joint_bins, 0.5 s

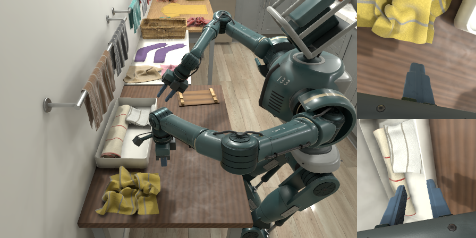R joints 113 45 -119 113 -115 60 -14, 540 -191 161, 58 0 -82, -82 0 -58, 32. L joints 97 32 -106 84 -81 77 -126, 525 155 95, 0 -3 -100, 6 -100 3, 0. Torso joints 355. Base. Camera 459 842 819, 1 -80 -61, -100 0 -2

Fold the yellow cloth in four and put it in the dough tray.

128 128 128 128 128 128 128 74 103 101 128 85 124 114 104 0 128 128 128 128
